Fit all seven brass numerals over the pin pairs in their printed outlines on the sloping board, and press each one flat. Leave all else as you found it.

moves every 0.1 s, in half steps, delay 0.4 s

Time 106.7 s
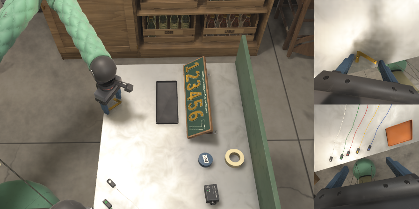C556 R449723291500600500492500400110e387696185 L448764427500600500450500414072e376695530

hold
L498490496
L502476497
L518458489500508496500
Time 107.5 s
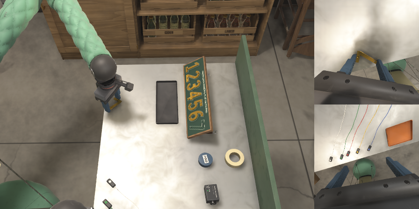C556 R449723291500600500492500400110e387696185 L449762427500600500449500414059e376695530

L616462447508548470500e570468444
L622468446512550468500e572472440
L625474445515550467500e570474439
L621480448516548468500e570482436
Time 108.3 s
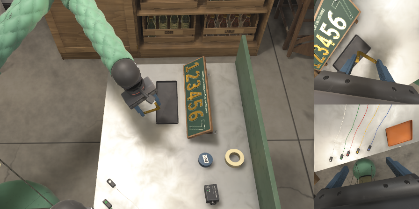C556 R449723291500600500492500400110e387696185 L489746409533594501415530457059e396681513

L573508473514524480500e545508454
L556512484510516487500
L541516489507508492500
L524516495
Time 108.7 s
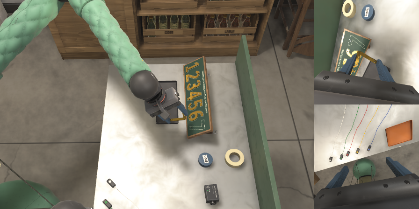C556 R449723291500600500492500400110e387696185 L513745399550586500414550488059e408678501

L513512498
L503506502498500499500
hold
hold
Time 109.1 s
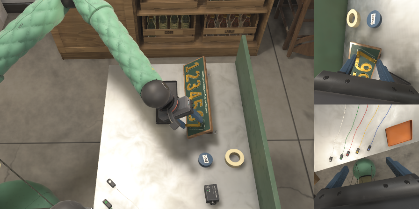C556 R449723291500600500492500400110e387696185 L524748396557582500418557500059e414679494

hold
hold
hold
hold
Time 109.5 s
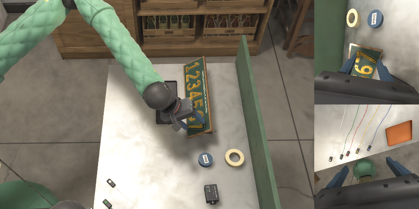C556 R449723291500600500492500400110e387696185 L525750396557582500418557500059e415681493

hold
L499496502
L501498503
L501500503
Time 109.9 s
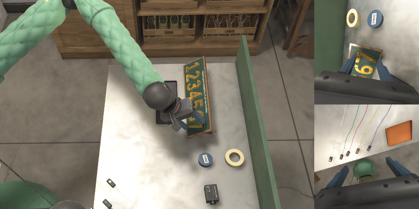C556 R449723291500600500492500400110e387696185 L525750396557582500418557500059e415681493

L500502500
L500500500
L500500500
hold
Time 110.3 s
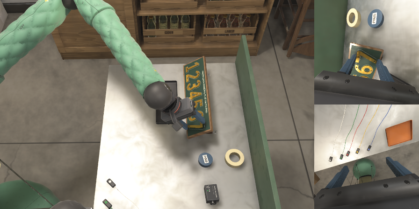C556 R449723291500600500492500400110e387696185 L525750396557582500418557500059e415681493

L500498500
L500498500
L500500500
hold
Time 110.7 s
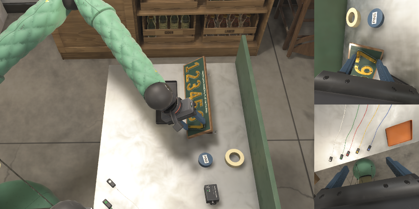C556 R449723291500600500492500400110e387696185 L526751396557582500418557500059e416681493

L502502501
hold
L500500500
hold
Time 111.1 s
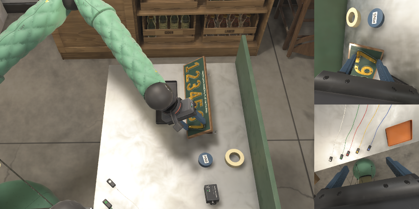C556 R449723291500600500492500400110e387696185 L526751396557582500418557500059e416681493

hold
hold
L497496501500500500513
hold
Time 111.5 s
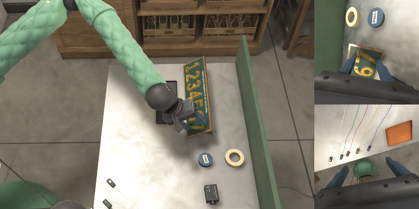C556 R449723291500600500492500400110e387696185 L527752396557582500418557500059e416682493

hold
hold
L497496501
L493490500
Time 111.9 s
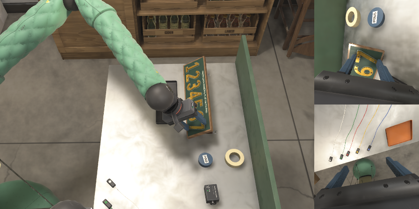C556 R449723291500600500492500400110e387696185 L526752396557582500418557500070e416682493

L494484499
L501480498e507492488
L513476498
L525472496
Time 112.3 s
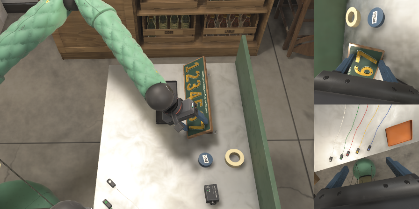C556 R449723291500600500492500400110e387696185 L526752396557582500418557500072e416682493

L531478495
L529484494
L523490497
L512498500
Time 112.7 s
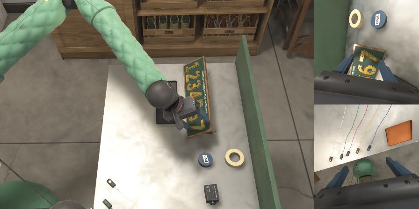C556 R449723291500600500492500400110e387696185 L528748396557582500418557500072e416680492

L506504501
L503506502
L503504499
L502504501
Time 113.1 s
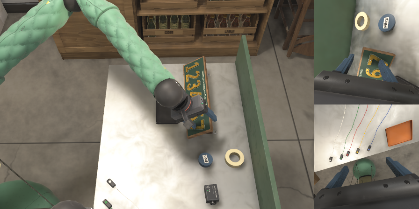C556 R449723291500600500492500400110e387696185 L534746395557582500418557500072e418679489

hold
L502504501501500498500
hold
hold
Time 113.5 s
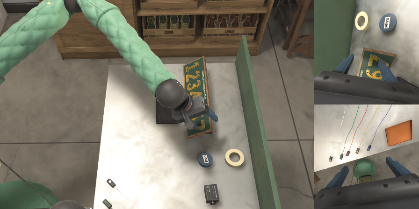C556 R449723291500600500492500400110e387696185 L534746395557582500418557500072e419680488

L496496500
L488484500
L477460500e493484500
L462438501e484472504
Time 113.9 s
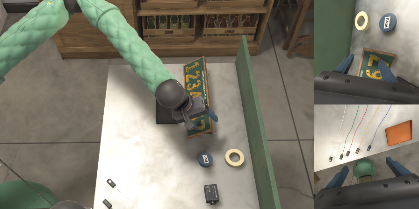C556 R449723291500600500492500400110e387696185 L534746395557582500418557500072e419680488

L453422501
L455422502
L463434499
L472446500
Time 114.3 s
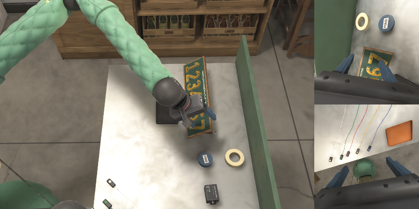C556 R449723291499600500492500400110e387696185 L532742395557582500418557500072e418678489

L479462500e496486495
L486474501
hold
L497494501
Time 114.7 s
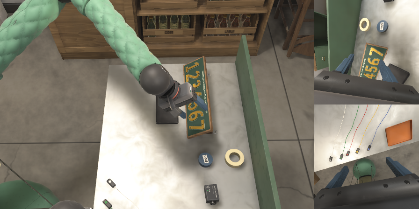C556 R449723291500600500492500400110e387696185 L523727395558582500418558500072e412672493

hold
hold
hold
hold
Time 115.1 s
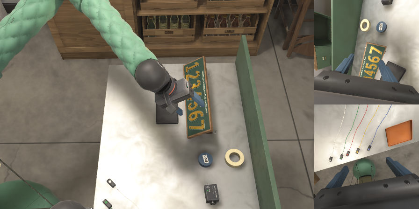C556 R449723291500600500492500400110e387696185 L521723395558582500418558500072e410670493

hold
hold
hold
hold
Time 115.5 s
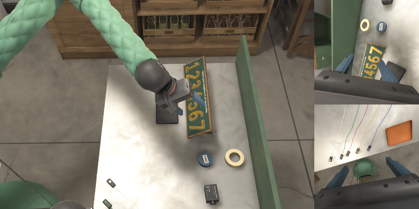C556 R449723291500600500492500400110e387696185 L521723395558582500418558500072e410670493

hold
hold
hold
hold
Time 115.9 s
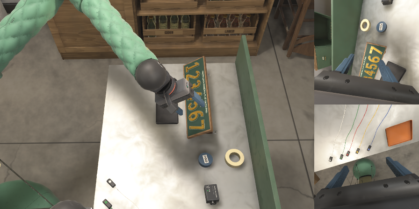C556 R449723291500600500492500400110e387696185 L521723395558582500418558500072e410670493

hold
hold
hold
hold
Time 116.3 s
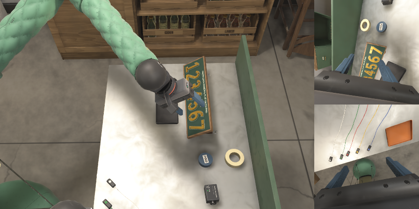C556 R449723291500600500492500400110e387696185 L521723395558582500418558500072e410670493

hold
hold
hold
hold
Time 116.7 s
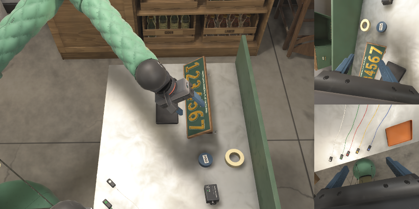C556 R449723291500600500492500400110e387696185 L521723395558582500418558500072e410670493

done
